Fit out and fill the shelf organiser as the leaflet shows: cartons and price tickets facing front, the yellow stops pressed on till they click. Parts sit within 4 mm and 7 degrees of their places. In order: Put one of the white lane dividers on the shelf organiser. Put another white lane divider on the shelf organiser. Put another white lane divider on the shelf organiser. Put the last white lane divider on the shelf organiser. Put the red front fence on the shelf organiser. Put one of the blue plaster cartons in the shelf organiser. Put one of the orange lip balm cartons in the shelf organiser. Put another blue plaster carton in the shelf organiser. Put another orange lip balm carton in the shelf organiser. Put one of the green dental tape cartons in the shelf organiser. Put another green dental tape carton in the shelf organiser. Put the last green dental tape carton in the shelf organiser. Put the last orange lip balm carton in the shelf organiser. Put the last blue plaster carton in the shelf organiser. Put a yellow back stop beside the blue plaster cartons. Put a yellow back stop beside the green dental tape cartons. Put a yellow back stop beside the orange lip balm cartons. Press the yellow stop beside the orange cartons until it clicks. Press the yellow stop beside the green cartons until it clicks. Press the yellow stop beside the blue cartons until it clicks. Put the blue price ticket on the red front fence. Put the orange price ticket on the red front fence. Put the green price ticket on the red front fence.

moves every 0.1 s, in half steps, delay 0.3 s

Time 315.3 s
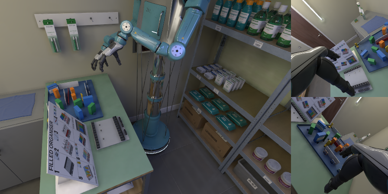C540 R416663536500600500422500438096t515488623i521606624m504606625e486595597 L455611448500600500578500562096t515512623i521394624m504394625e542584445

hold
B501502506
B504506520
B507511537
B509516550
B511519558
B511519558
B509516550
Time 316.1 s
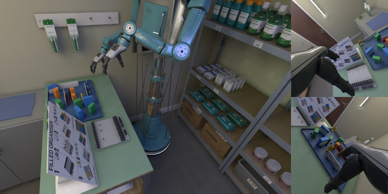C540 R417664523500600500427500432096t515488623i521606624m504606625e483595592 L463611438500600500573500569096t515512623i521394624m504394625e548584443

B506511537
B503505519
B502500510
B506495519
B512491536
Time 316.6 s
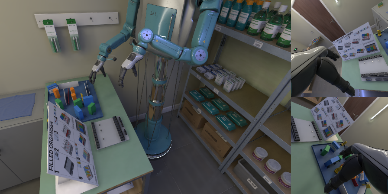C540 R423663491500600500441500419096t515488623i521606624m504606625e474595570 L484611416500600500559500581096t515512623i521394624m504394625e567584437

B516489550
B518488557
B518489557
B515490548
B511493534
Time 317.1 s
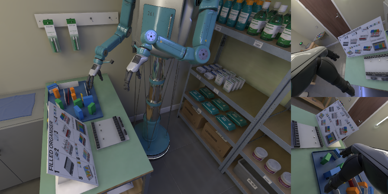C540 R420664475500600500452500413096t515488623i521606624m504606625e464595560 L490611408500600500548500588096t515512623i521394624m504394625e571584438

B505497516
hold
hold
hold
hold
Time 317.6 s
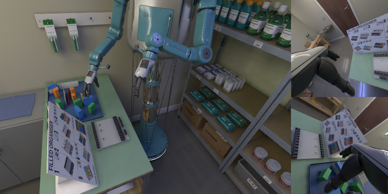C540 R420664457500600500464500407096t515488623i521606624m504606625e450595545 L498611399500600500536500593096t515512623i521394624m504394625e575584441

hold
hold
hold
hold
hold
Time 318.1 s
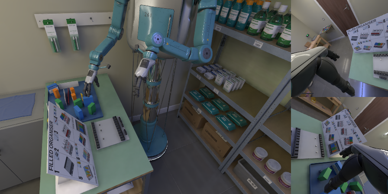C540 R420664457500600500463500407096t515488623i521606624m504606625e450595546 L498611400500600500536500593096t515512623i521394624m504394625e575584441

L500502500
Re499506503 L500506500e496510506
L500510500e495518509
R501498502 L500512500e495520509
Re500514504 L500514500e494520507
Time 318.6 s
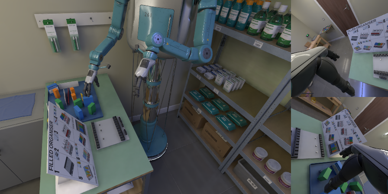C540 R420663457500600500463500407096t515488623i521606624m504606625e450595545 L498611400500600500536500593096t515512623i521394624m504394625e575584441

Re498518505 L500520500e494524507
Re498522505 L500524500e496528506
Re498524505 L500526500e496530506
Re496526506 L500528500e494532507
Re496528506 L500530500e494536507
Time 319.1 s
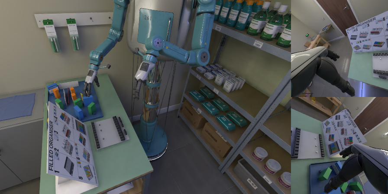C540 R420663457500600500463500407096t515488623i521606624m504606625e450598547 L498616400500600500536500593096t515512623i521394624m504394625e574590444

Re496532506 L500532500e496538506
Re494534505 L500536500e496540506
R499498498e494534505 L500538500e496542506
Re493536503 L500540500e494544507
Re493538503 L500542500e496544506
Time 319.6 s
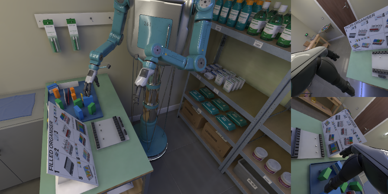C540 R420663457500600500463500407096t515488623i521606624m504606625e449606549 L498624400500600500536500593096t515512623i521394624m504394625e573599445

Re492538501 L500544500e496546506
Re492538501 L500544500e496546506
Re491538500 L500544500e496546506
Re491538500 L500546500e497546508
Re488538499 L500546500e495546509
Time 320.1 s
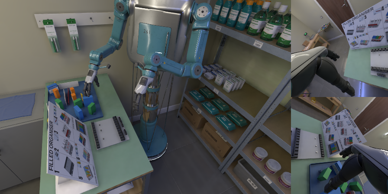C540 R420663457500600500463500407096t515488623i521606624m504606625e448615550 L498636400500600500536500593096t515512623i521394624m504394625e572611447

Re488538497 L500544500e496546506
Re489540494 L500542500e495544504
Re489540494 L500542500e495544504
Re486538493 L500542500e495544504
Re486538493 L500542500e496544506
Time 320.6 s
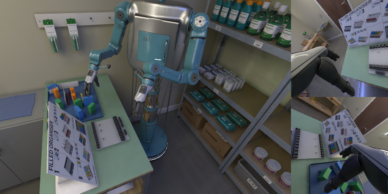C540 R420663457500600500463500407096t515488623i521606624m504606625e445626550 L498648400500600500537500593096t515512623i521394624m504394625e571623449

Re487538491 L498542501e496544506
Re486538489 L500540500e495544504
Re486538489 L500538500e495544504
Re485538487 L500538500e495544504
Re483538486 L500538500e495544502
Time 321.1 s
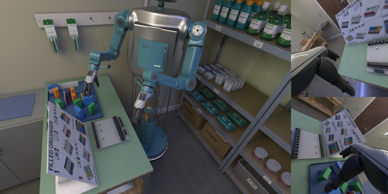C540 R420663457500600500463500407096t515488623i521606624m504606625e442636548 L498659400500600500537500593096t515512623i521394624m504394625e570635451

R500502500e482538484 L500536500e495544502
Re481538482 L500534500e494544501
Re483536481 L500530500e494540501
Re486528484 L500526500e495534502
Re488522488 L500524500e495528504
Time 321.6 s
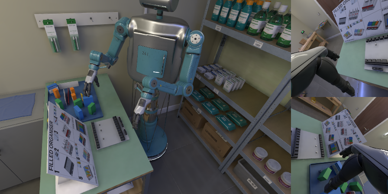C540 R420663457500600500463500407096t515488623i521606624m504606625e437647544 L498669400500600500536500593096t515512623i521394624m504394625e569647452

Re491518489 L500524500e496524506
Re491516491 L500520500e496522506
R500502500e492514493 L500516500e495518504
Re495512494 L500512500e496516506
L500510500e496512506
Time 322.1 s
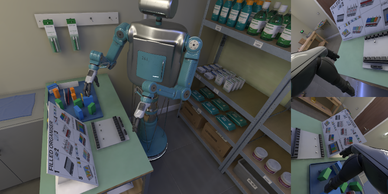C540 R420663457500600500463500407096t515488623i521606624m504606625e434654540 L498676400500600500536500593096t515512623i521394624m504394625e567656453

Le496506506
hold
hold
hold
R480506509500506500500t500504501i500496501m500496500 L519488498500510500500e528498483
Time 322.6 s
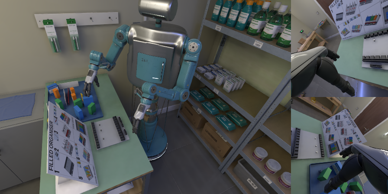C540 R420663457500600500463500407096t515488623i521606624m504606625e432657539 L498678400500600500537500593096t515512623i521394624m504394625e566659454

R455514522498514501500t500510501i500490501m500490500 L541472494500520500500e561490459
R428522535498522501500t500511501i500488501m500488500 L569456488500532500500e598476440
R407528546498530501500t500512500i500488500m500488500 L590446486500544500500e613466445
R392534553497534503500t500512500i500489500m500488500 L602436483500550500500
R387536555497536503500t500512500i500489500m500488500 L606432483502552499500
R385536556499536503500t500513500i500488500m500488500 L609430484502554499500
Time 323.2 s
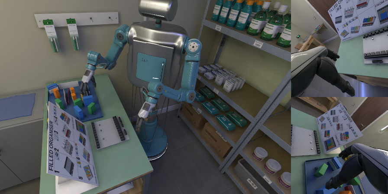C540 R411666462500600499455499411086t515497624i521596626m504598625e433656544 L507673399500600500549500587096t515512623i521394624m504394625e578657447

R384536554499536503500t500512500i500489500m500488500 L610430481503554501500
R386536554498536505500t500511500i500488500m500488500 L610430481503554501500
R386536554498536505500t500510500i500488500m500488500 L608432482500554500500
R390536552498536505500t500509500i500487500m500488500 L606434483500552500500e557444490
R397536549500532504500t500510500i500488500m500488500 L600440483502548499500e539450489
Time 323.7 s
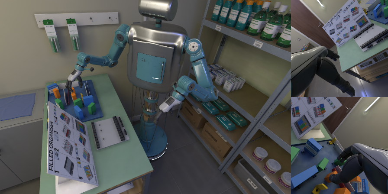C540 R381675476498600497429497430050t515514624i521579626m504580625e435655551 L535655394500600500584500555096t515512623i521394624m504394625e607644438

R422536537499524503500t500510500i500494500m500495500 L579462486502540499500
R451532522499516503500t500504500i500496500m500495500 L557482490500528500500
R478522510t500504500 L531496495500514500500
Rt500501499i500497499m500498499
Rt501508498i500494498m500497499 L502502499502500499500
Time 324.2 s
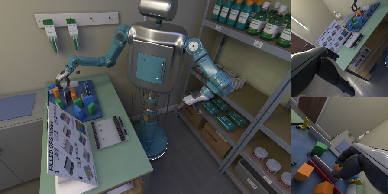C540 R354685490495600497412494454018t515529625i521561626m504563626e432654548 L561640389500600499599500513096t515512623i521394624m504394625e622630436

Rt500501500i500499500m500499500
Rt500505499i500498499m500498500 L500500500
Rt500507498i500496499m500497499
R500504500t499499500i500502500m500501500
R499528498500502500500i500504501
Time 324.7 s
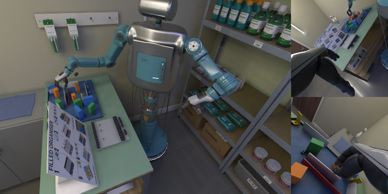C540 R351687491494600497410493456008t516535623i521557625m504559625e432654547 L565639389500600500600500506096t515512623i521394624m504394625e623629436

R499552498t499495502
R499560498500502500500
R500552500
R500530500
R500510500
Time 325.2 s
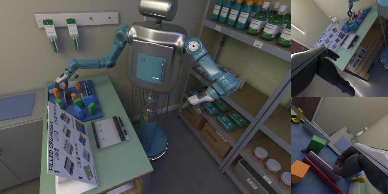C540 R351693491494600497410493457010t515534624i521559625m504560625e433655546 L565639389500600500600500506096t515512623i521394624m504394625e623629436

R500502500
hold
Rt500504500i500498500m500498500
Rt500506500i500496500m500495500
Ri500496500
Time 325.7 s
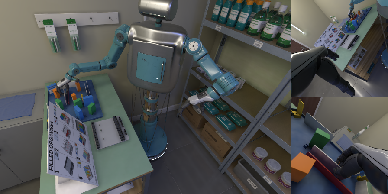C540 R351700491494600497410493458011t515534624i521560625m504560625e434656545 L565639389500600500600500506096t515512623i521394624m504394625e623629436

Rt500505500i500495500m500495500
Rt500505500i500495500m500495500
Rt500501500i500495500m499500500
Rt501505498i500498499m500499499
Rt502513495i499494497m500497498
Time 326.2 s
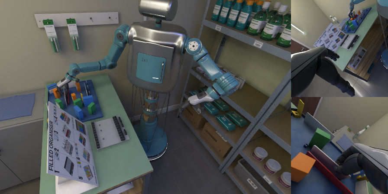C540 R351700491494600497410493458001t515539625i521555626m504555625e435656545 L565639389500600500600500506096t515512623i521394624m504394625e623629436

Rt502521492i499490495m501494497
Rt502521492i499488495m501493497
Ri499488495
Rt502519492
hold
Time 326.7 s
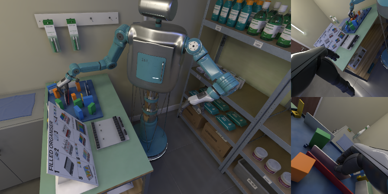C540 R351700491494600497410493458000t515541624i521554625m504555625e435656545 L565639389500600500600500506096t515512623i521394624m504394625e623629436

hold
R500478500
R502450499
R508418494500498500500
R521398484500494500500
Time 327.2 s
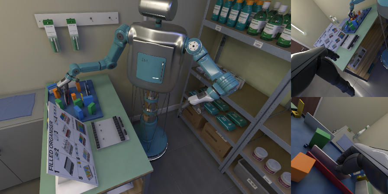C540 R351700491494600497410493458000t515542624i521554625m505555625e435656545 L565639389500600500600500506096t515512623i521394624m504394625e623629436

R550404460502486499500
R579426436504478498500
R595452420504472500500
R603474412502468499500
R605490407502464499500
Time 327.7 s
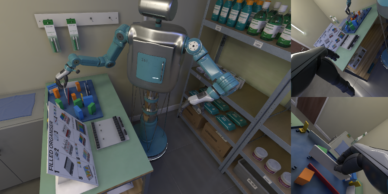C540 R359678485494600497413493451000t515542624i521554625m505555625e431654547 L565639389500600500600500506096t515512623i521394624m504394625e623629436

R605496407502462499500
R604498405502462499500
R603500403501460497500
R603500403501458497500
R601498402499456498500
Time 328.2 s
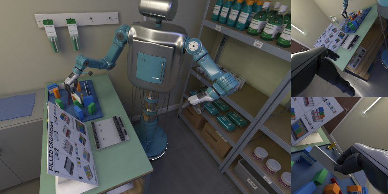C540 R386673461494600498432495427000t515542624i521554625m505555625e432656541 L565639389500600500600500506096t515512623i521394624m504394625e623629436

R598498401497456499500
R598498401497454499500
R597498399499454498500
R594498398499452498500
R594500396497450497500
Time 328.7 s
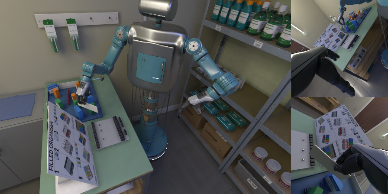C540 R413672434495600497466495406000t515542624i521554625m505555625e431657525 L565639389500600500600500506096t515512623i521394624m504394625e623629436

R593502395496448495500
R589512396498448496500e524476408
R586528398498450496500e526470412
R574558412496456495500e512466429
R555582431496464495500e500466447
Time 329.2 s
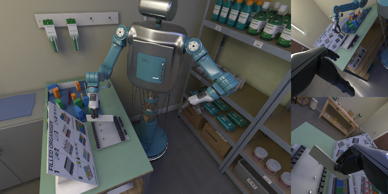C540 R438673406499600495511495401000t515542624i521554625m505555625e433654501 L565639389500600500600500506096t515512623i521394624m504394625e623629436

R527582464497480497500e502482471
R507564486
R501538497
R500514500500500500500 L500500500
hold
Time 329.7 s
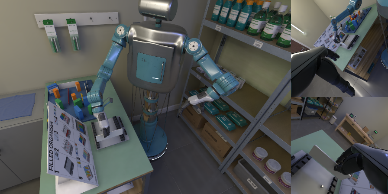C540 R452690389502600494540494409000t515542624i521554625m505555625e436646484 L565639389500600500600500506096t515512623i521394624m504394625e623629436

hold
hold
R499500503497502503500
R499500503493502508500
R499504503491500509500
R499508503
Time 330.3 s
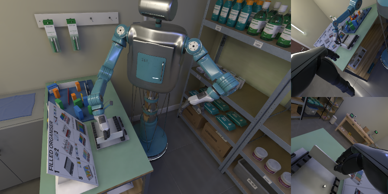C540 R452693389503600494541493409000t515542624i521554625m505555625e437646484 L565639389500600500600500506096t515512623i521394624m504394625e623629436

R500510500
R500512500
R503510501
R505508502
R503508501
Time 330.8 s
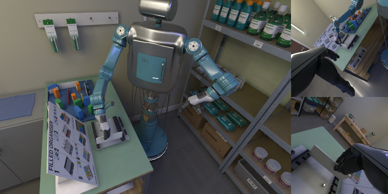C540 R452694389498599489540491409000t515542624i521554625m505555625e437648486 L565639389500600500600500506096t515512623i521394624m504394625e623629436

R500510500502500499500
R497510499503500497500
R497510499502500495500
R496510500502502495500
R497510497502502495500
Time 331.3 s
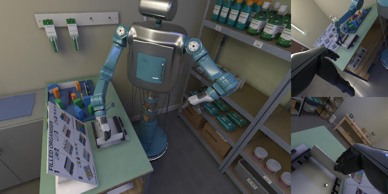C540 R452697389498599490540491409000t515542624i521554625m505555625e438648486 L565639389500600500600500506096t515512623i521394624m504394625e623629436

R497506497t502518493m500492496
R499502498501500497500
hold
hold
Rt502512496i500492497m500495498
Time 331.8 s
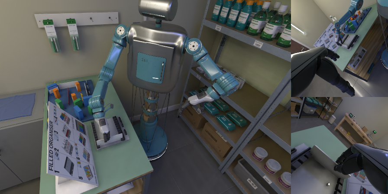C540 R452699389502600491539491408000t515542624i521554625m504555625e438648485 L565639389500600500600500506096t515512623i521394624m504394625e623629436

Rt500503499i500498499m500499499
Rt500499500i500501500m500501500
Rt500499500i499502500m500502500
Rt500498500i500502500m500502500
Rt500498500i500502500m500503500
Rt500493500i500506500m500506500
Ri500505500m500504500
Ri500503500
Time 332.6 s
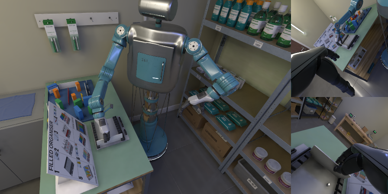C540 R452699389503600492539491408002t515539625i521556625m504557625e438647485 L565639389500600500600500506096t515512623i521394624m504394625e623629436

hold
R500496500
R500480500
R493462510
R477452537501506497500
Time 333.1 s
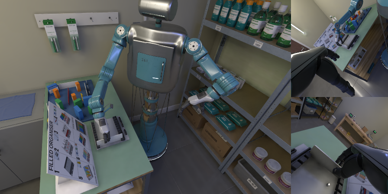C540 R452699389503600492539491408014t515533625i521561625m504561625e438647485 L565639389500600500600500506096t515512623i521394624m504394625e623629436

R456456568500514496500
R437470594499520494500
R422484605501524493500
R412492606501528493500
R406494602502532495500
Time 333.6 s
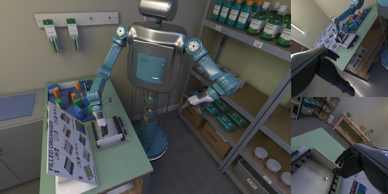C540 R447690396504600491534491407014t515532625i521561625m504561625e432650493 L565639389500600500600500506096t515512623i521394624m504394625e623629436

R398494594500534496500
R392494586500538496500
R386496578501542497500e485488579
R382496569502544499500e492488561
R378494555503546501500e493488543
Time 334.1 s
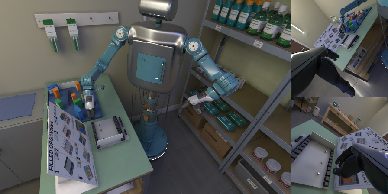C540 R424687424507599489508489401014t515532625i521561625m504561625e421651523 L565639389500600500600500506096t515512623i521394624m504394625e623629436

R371494545503548503500e492490521
R369496535503550503500
R367494527503552503500
R366494514504554505500
R365496506506554504500
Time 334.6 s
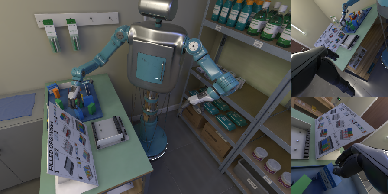C540 R391685441503599488467490406014t515532625i521561625m504561625e418648538 L565639389500600500600500506096t515512623i521394624m504394625e623629436

R367500496506554504500
R381508490506550504500
R416520489505536502500
R450524492505522502500
R478516495
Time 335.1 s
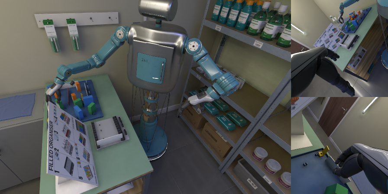C540 R355684445496600492426492433014t515532625i521561625m504561625e414645526 L565639389500600500600500506096t515512623i521394624m504394625e623629436

hold
hold
hold
hold
R497516499i500501500
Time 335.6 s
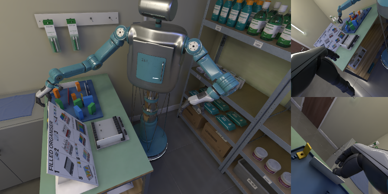C540 R342688444495600497415494447014t515532625i521561625m504561625e412642515 L565639389500600500600500506096t515512623i521394624m504394625e623629436

R495532498
R497546497
R499552498
R500546500498500501500
R500532500
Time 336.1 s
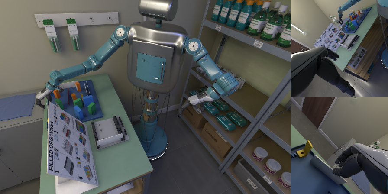C540 R341692444494600497415493447014t515532625i521562625m504561625e412642514 L565639389500600500600500506096t515512623i521394624m504394625e623629436

R500516500
R500506500
hold
hold
Rt500504500i500497500m500497500
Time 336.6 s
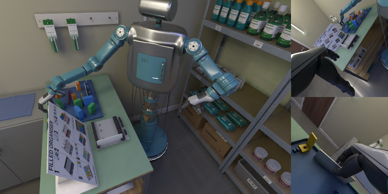C540 R341701444494600496415493447015t515532625i521562625m504561625e414643511 L565639389500600500600500506096t515512623i521394624m504394625e623629436

Rt500506500i500495500m500495500
Rt500506500i500495500m500495500
Rt500506500i500494500m500495500
Rt500506500i500494500m500495500
Ri500494500m500494500
Rt501505498i500498499m500499499
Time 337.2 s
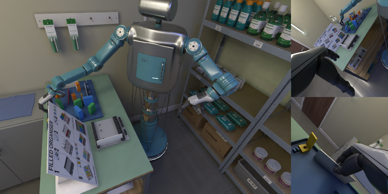C540 R341701444494600496415493447005t515538625i521557626m504557625e414643511 L565639389500600500600500506096t515512623i521394624m504394625e623629436

Rt501510496i500496497m500498498
Rt502515494i500493496m501497497
hold
Ri499491497m501495498
hold
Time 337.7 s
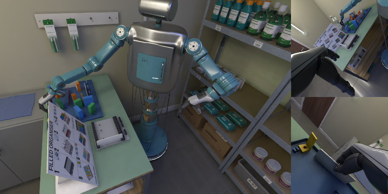C540 R341701444494600496415493447000t515541625i521555625m504555625e414643511 L565639389500600500600500506096t515512623i521394624m504394625e623629436

hold
R500480500
R502456499
R507426501500498500500
R520406504500494500500
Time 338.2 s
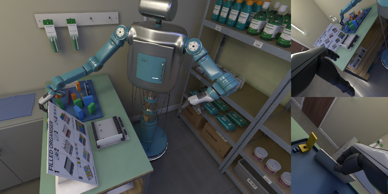C540 R341701444494600496415493447000t515541624i521554625m505554625e414643511 L565639389500600500600500506096t515512623i521394624m504394625e623629436

R552406509500484500500
R587422513499474503500
R611448512499466503500
R624468508500460500500
R629484499499456498500
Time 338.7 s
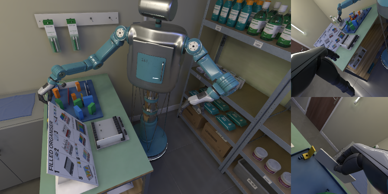C540 R349680445493600495420491441000t515541624i521554625m505554625e412643519 L565639389500600500600500506096t515512623i521394624m504394625e623629436

R630494492499456498500
R629500486499454498500
R630500477499452498500
R628498467499452498500
R624500459502452499500
